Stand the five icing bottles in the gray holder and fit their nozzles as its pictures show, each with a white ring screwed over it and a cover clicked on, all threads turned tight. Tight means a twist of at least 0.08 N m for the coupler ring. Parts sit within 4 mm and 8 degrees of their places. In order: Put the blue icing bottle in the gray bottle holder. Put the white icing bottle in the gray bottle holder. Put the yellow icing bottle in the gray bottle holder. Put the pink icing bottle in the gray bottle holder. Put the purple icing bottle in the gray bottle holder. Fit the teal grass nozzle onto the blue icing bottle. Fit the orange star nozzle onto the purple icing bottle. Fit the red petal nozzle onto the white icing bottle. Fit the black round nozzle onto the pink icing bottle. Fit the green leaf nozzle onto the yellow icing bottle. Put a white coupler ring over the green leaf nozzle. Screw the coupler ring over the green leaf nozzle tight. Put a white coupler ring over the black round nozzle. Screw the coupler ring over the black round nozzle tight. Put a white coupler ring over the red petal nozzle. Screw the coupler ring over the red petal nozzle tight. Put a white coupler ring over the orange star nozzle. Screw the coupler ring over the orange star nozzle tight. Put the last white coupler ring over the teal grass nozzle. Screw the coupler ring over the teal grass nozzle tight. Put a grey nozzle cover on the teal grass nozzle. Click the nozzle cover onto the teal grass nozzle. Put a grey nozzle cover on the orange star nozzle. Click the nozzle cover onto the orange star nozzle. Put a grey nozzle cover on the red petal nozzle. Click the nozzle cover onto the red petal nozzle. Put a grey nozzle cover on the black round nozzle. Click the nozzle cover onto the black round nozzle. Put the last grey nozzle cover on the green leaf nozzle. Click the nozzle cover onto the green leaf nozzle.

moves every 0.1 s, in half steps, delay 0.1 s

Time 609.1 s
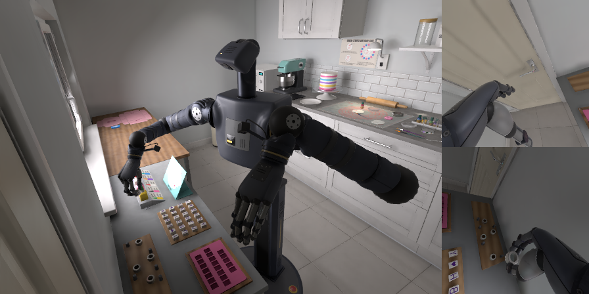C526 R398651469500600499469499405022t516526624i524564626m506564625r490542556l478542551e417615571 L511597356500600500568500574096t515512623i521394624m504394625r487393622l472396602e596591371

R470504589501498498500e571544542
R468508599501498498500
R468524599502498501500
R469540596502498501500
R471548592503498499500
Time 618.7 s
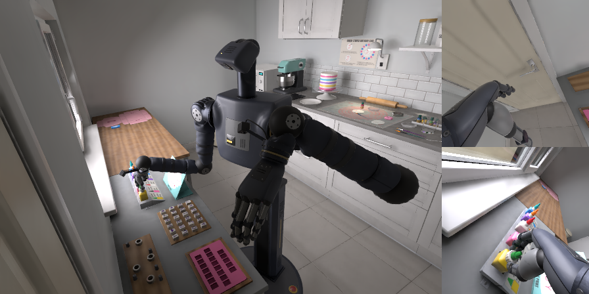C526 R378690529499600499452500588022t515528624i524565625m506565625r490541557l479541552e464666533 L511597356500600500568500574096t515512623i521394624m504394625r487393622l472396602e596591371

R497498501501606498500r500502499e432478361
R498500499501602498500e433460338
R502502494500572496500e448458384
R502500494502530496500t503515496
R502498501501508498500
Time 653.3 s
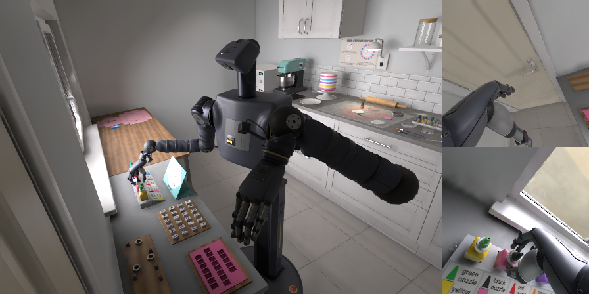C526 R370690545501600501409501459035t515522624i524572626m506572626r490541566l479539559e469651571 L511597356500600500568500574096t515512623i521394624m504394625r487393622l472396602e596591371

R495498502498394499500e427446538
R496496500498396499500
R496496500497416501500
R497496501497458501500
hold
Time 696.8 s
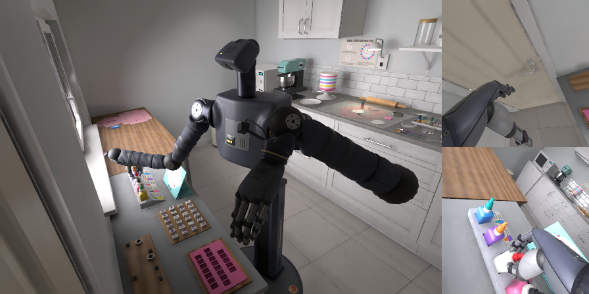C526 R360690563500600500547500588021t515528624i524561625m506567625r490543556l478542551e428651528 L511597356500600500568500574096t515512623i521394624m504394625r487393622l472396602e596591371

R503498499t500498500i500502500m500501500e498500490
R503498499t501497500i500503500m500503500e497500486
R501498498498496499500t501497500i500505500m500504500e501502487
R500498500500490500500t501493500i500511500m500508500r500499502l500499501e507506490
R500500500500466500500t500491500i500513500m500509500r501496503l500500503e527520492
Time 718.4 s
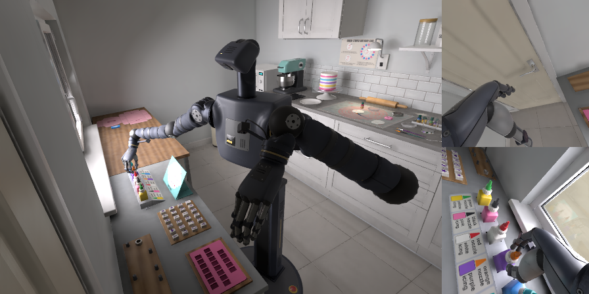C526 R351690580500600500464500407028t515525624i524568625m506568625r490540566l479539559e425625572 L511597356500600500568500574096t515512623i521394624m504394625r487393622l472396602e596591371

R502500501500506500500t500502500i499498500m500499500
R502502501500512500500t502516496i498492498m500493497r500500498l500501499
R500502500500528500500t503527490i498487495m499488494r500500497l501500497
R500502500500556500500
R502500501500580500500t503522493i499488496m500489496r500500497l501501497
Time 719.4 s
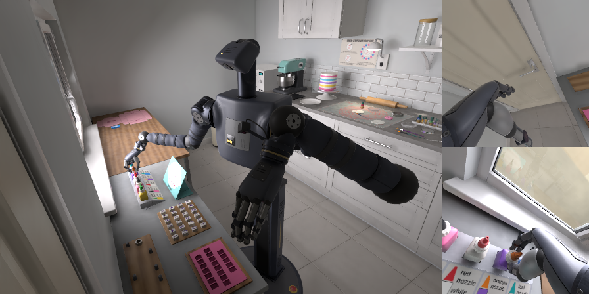C526 R351690580501600500402500480022t514529624i524565625m507565625r490540560l479539554e451646571 L511597356500600500568500574096t515512623i521394624m504394625r487393622l472396602e596591371

R499500497502608501500t503514497m499493498l500501498
R499500497500610500500t503513497i499492498r500501498
R499502497501610498500t502513497i499493498m500494498
R498502499502610496500t502511497m500495498r499501499l500501499
R498500499501610498500i499494498
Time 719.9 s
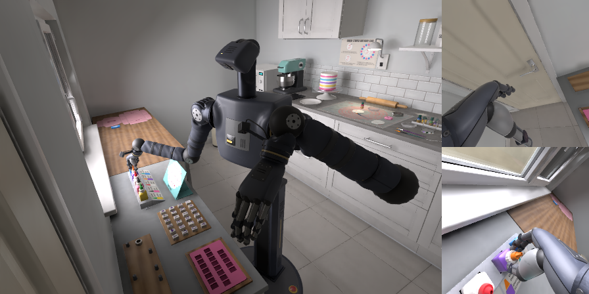C526 R351690580499600499433500574022t515528624i524565625m506565625r490541557l479540552e447657549 L511597356500600500568500574096t515512623i521394624m504394625r487393622l472396602e596591371

R498500499501610498500t502510498i499494499r499501499
R498500499501608498500t502511497r500501499l500501500e402446455
R498500499500606496500t502513496
R500500500499600497500i499494498r500501499
R501498498501564498500t502512497
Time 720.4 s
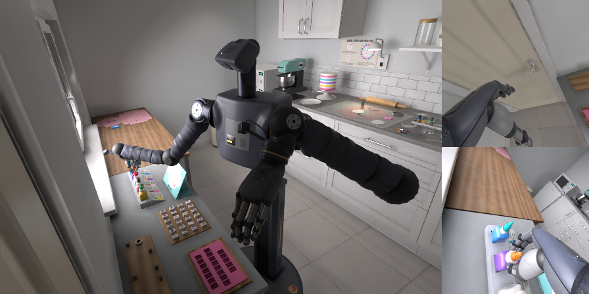C526 R351690580499600500529501596023t515527624i524565626m506565625r490542556l478542551e422646534 L511597355500600500568500574096t515512623i521394624m504394625r487393622l472396602e596591372

R501498498501524498500
hold
hold
Rt502513497
Rt501511498i499495499m500496499
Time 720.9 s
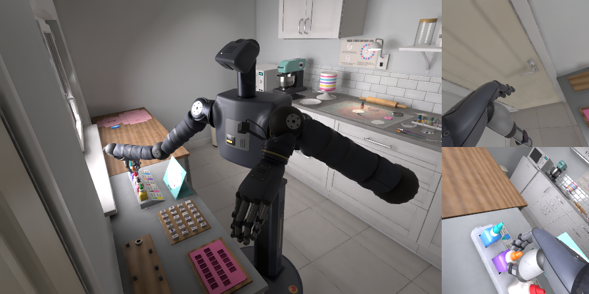C526 R351690580500600500555500583023t515527624i524565625m506565625r490543556l478542551e414638533 L511597356500600500568500574096t515512623i521394624m504394625r487393622l472396602e596591371

Rt501504499i500498499m500498499
R500498500500498500500t500499500i500501500m500501500
R502498501500494500500t500498500i500502500m500502500
R502500501500486500500t500497500i500503500m500503500
R500500500500456500500t500496500i500504500m500504500
R500500500500420500500
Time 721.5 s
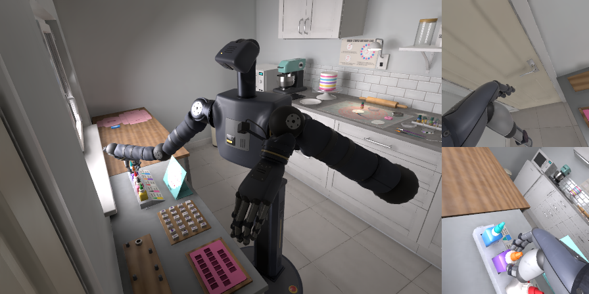C526 R351690580500600500546500589028t515524624i524568625m506568625r490543556l478542551e416640533 L511597356500600500568500574096t515512623i521394624m504394625r487393622l472396602e596591371

R502500501500398500500t500498500i500503500m500503500r500499502l500499501
R502500501500392500500r500498506l501498505e599560543
R502500501500392500500r500499505l500498503
R502500501500392500500m500501500r500499503l501498506
R499500502499390502500r500500502
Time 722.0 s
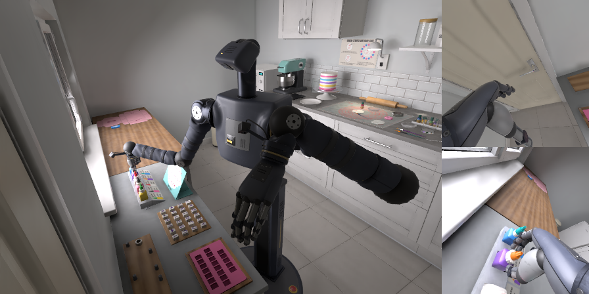C526 R351690580501600500462500593034t514522624i524572625m506571625r490541560l478540554e439656541 L511597356500600500568500574096t515512623i521394624m504394625r487393622l472396602e596591371

R499500502497390501500r500500502
R499498502497392501500r500500502l500500502
R499498502497392501500r500500502
R498498504497394501500r500500502l500500501
R498498504497396501500r500500502
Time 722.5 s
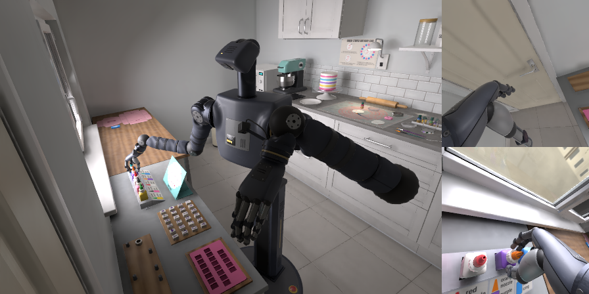C526 R352691580501600501400501503035t514522624i524572625m506572625r490541564l478539559e453652564 L511597356500600500568500574096t515512623i521394624m504394625r487393622l472396602e596591371

R497500503497396501500
R497500501498396499500r500499501
R497498501497406501500r500499501
R496498498497420501500
R498498499500428500500
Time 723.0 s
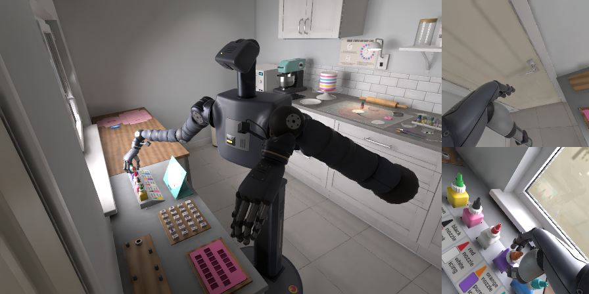C526 R351691580500600500438500421035t514522624i524572625m506572625r490540566l478539559e438635575 L511597356500600500568500574096t515512623i521394624m504394625r487393622l472396602e596591372

R499496502500450500500
R501496503500480500500
hold
hold
Rt501502500i500498500m500499500
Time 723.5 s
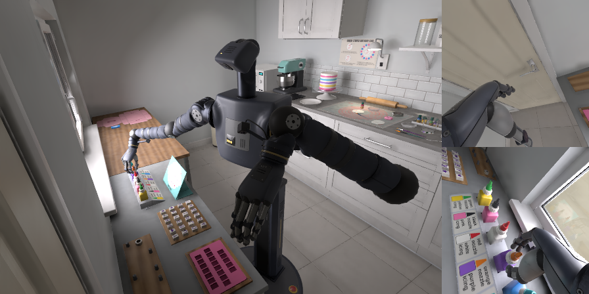C526 R351690580500600500464500407035t514522624i524572625m506572625r490540566l478539559e424625572 L511597356500600500568500574096t515512623i521394624m504394625r487393622l472396602e596591371

R500500500500502500500t501505500i500495500m500495500
R498500499500504500500
R498500499500506500500t500504500i500495500m500495500
R500502500500510500500t500504500i500495500m500495500
R502502501500518500500t500506499i499497499m500498499
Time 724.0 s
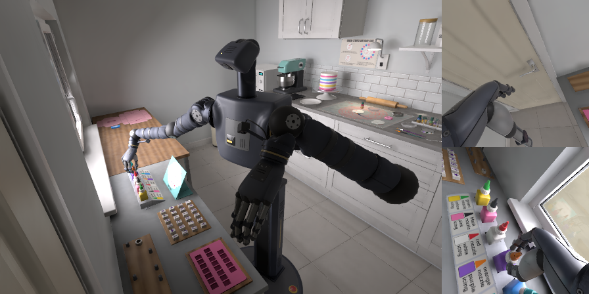C526 R351690580500600500461500408026t515526624i524567626m506567625r490540566l478539559e425626572 L511597356500600500568500574096t515512623i521394624m504394625r487393622l472396602e596591371

R502502501502538501500t502519494i498492497m500492496r500501498l501501498
R502502501502558501500t504531488i497486495m500487494r500500497
R501500503500580500500t504532487i498485495m500486494l501501497
R500500500500596500500t504532487i498483495m499484494r500500497e585562496
R501500498499602502500i498482494r500500497l500500498
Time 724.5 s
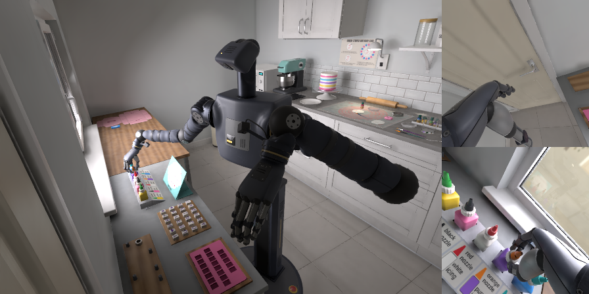C526 R351691581501600501419501441021t515529624i524566625m506566624r490540563l479540557e441636576 L511597356500600500568500574096t515512623i521394624m504394625r487393622l472396602e596591371

R501500498499600502500t504529488i497483495r500500497l500500498
R500500500500600500500t504527489i497485495m500486494r500500497l500500498e529550454
R498500499500602500500t504525491i497487496m501488495l500501498
R498500499500606500500t504522492i498488496m501489495r500501497l500501498
R500500500501608498500t504521493m501490496l500501498
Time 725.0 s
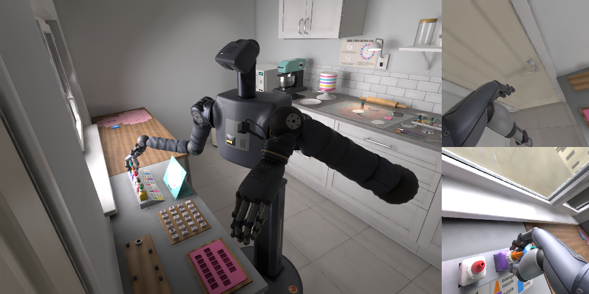C526 R351691580500600500406500533021t514529624i524565625m506565625r490540559l479541554e453651565 L511597356500600500568500574096t515512623i521394624m504394625r487393622l472396602e596591371

R500500500501610498500t504520494i498489497m500490496r500501498l500501498
R498502499501610498500t504520494
R498500499501610498500t504520494i497490497r499501499
R498500499501610498500t504519494m499491497
R500500500501596498500r500501499
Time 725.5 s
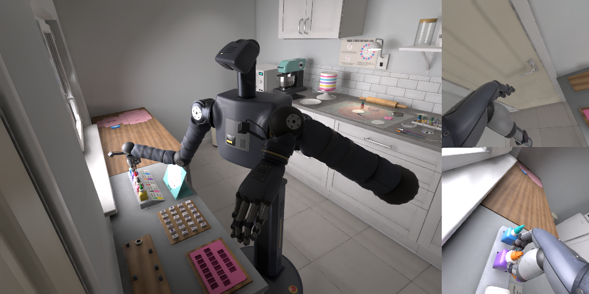C526 R351691580499600499481500598022t515528624i524565625m506565625r490542557l478542551e438655542 L511597355500600500568500574096t515512623i521394624m504394625r487393622l472396602e596591371

R500500500502574496500t505521493r500502499
R502498501499546497500t506522493i498489497m500489496
Rt507523493
R502498501501504498500
R502498501
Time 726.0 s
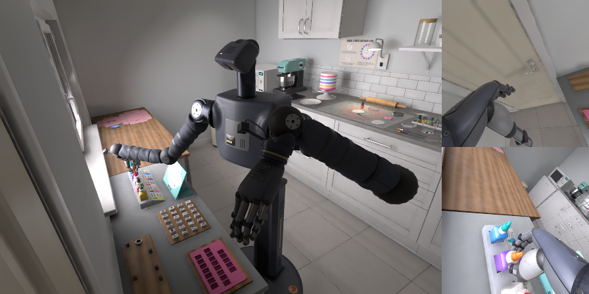C526 R351691580500600500528500596021t512528624i524564625m506565625r490543556l478542551e423647535 L511597356500600500568500574096t515512623i521394624m504394625r487393622l472396602e596591371

Rt508521493i499491497m500490496
R502500501500522500500
R502500501499554502500t508519494m500491496
R502498501500552500500i498492497
Rt510519494
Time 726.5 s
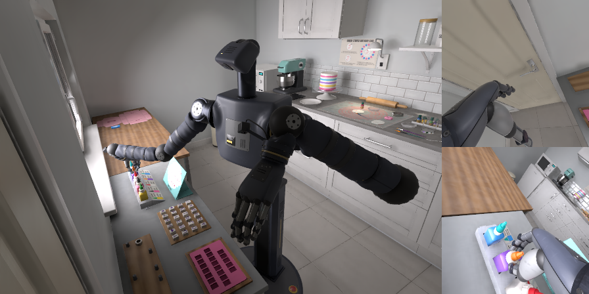C526 R351691580499600500550500586021t511529624i525563625m507566625r490543556l478542551e417642534 L511597356500600500568500574096t515512623i521394624m504394625r487393622l472396602e596591371

R503498499498506499500t512518494m499490496
Rt513520494m499489496
hold
R503498499500502500500t506510498i499496499m499495498
Rt499500500i500501500m500501500
Rt500498500i500502500m500502500
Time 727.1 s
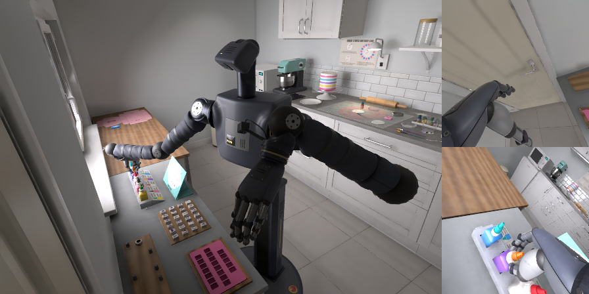C526 R351691580500600500555500583021t511529624i525563625m507566625r490543556l478542551e414638534 L511597356500600500568500574096t515512623i521394624m504394625r487393622l472396602e596591371

Rt500497500i500503500m500503500
R502498501500496500500t501497500i500503500m500504500
R500498500500490500500t502491500i500509500m500508500r500498502l500499502
R500500500500462500500t503490500i499511500m500508500r500499503l501498503
R500500500500422500500t504492500r500498507l501498506e576568516
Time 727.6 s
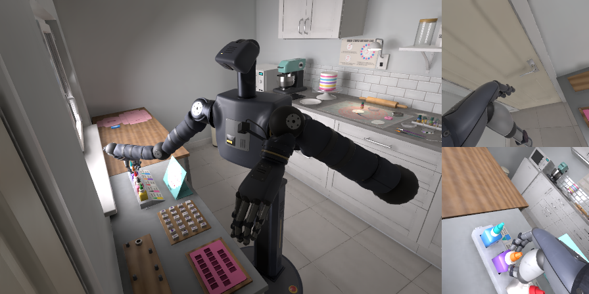C526 R351690580500600500553500585032t510523624i525569625m507572625r490543556l478542551e415639534 L511597356500600500568500574096t515512623i521394624m504394625r487393622l472396602e596591371

R502500501500398500500r500500505l500500504
R502498501500392500500r500499502l500500503
R502500501500392500500r500500502l500500502
R500500500499392502500r500500502e586526568
R498500499497392501500t501500501i500500501r500500502
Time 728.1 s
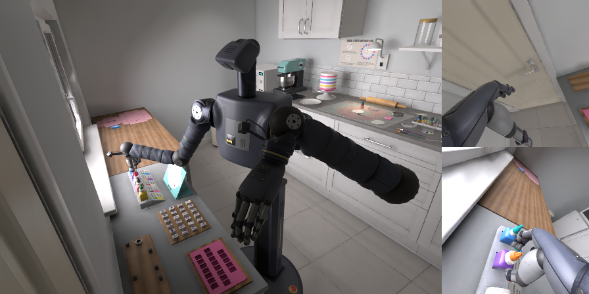C526 R351690580501600500475500597047t514516624i524577625m507578625r490541562l478540557e438655543 L511597356500600500568500574096t515512623i521394624m504394625r487393622l472396602e596591371

R499500502500392500500r500500502l500500501
R499488502499416502500
R499472502497452501500r500499501
R498452499497470501500r500499501l501499501
R498432499499470502500
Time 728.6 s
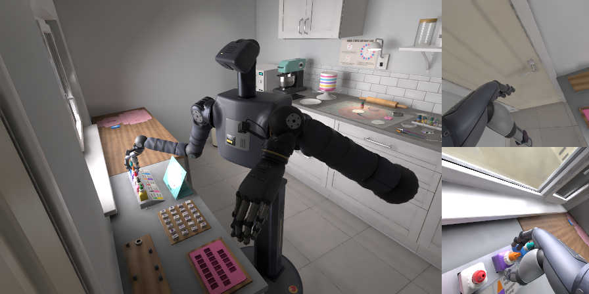C526 R351688580501600500408500538047t515515625i524578626m507578625r490541565l478540559e452653561 L511597356500600500568500574096t515512623i521394624m504394625r487393622l472396602e596591371

R506434487500466500500
R513448464500466500500
R520468439498466499500
R528486416498466499500
R532498402500466500500
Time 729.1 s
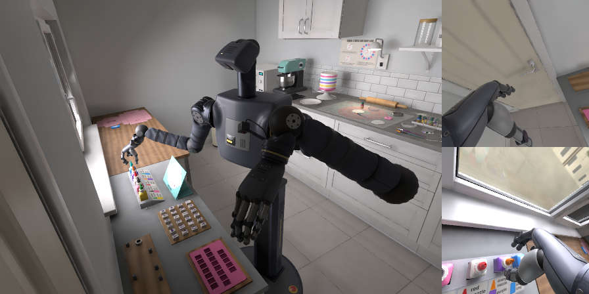C526 R353673574500600501401500511047t515515625i524577626m507578625r490540566l479539560e453649568 L511597356500600500568500574096t515512623i521394624m504394625r487393622l472396602e596591371

R533504399500464500500
R532504401498464499500
R532504401498466499500
R532502401498466499500
R533502399498464499500
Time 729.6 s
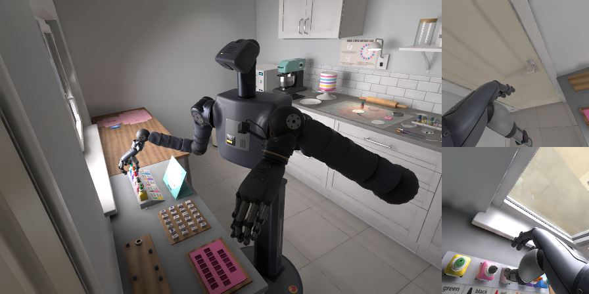C526 R362673545500600501403500474047t515515625i524577626m507578625r490540566l479539560e458652566 L511597356500600500568500574096t515512623i521394624m504394625r487393622l472396602e596591371

R533504399500466500500
R532506401500466500500
R530508402498466499500
R530512402498464499500
R532520402498464499500
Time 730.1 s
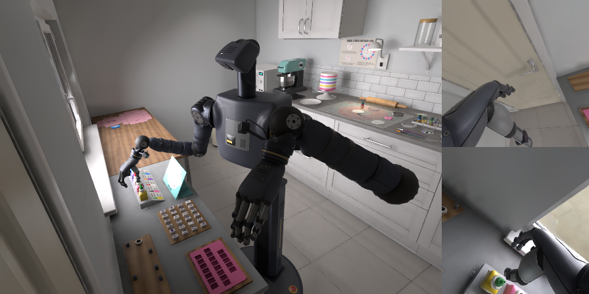C526 R372675517500600501417500444047t515515625i524577626m507578625r490540566l479539560e457654563 L511597356500600500568500574096t515512623i521394624m504394625r487393622l472396602e596591371

R531528404498466499500
R531530404500466500500
R531532404500466500500
R530532406498466499500
R530532406498464499500
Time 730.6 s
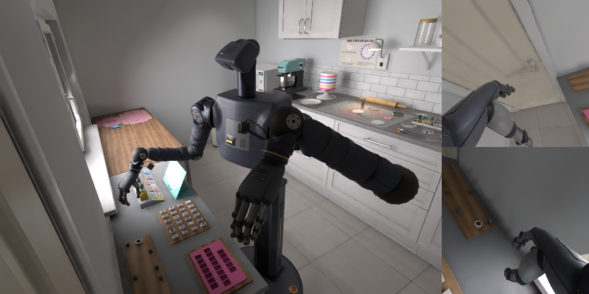C526 R380682490500600501441501419047t515515625i524577626m507578625r490540566l479539560e452656557 L511597356500600500568500574096t515512623i521394624m504394625r487393622l472396602e596591371

R533532405500464500500
R533534405500466500500e478512449
R530534411497466501500e482512446
R526536420497466501500
R518534443498470499500
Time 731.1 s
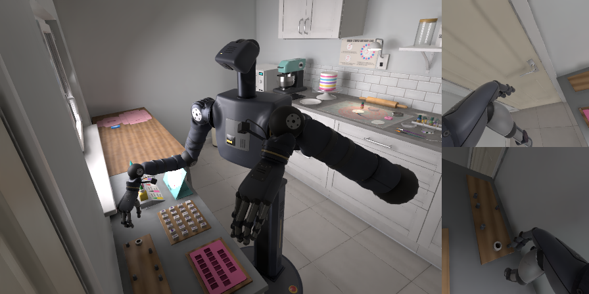C526 R388690466500600501468501405047t515515625i524577626m507578625r490540566l479539560e445658545 L511597356500600500568500574096t515512623i521394624m504394625r487393622l472396602e596591371

R511530465498478499500
R505522485500486500500
hold
hold
hold
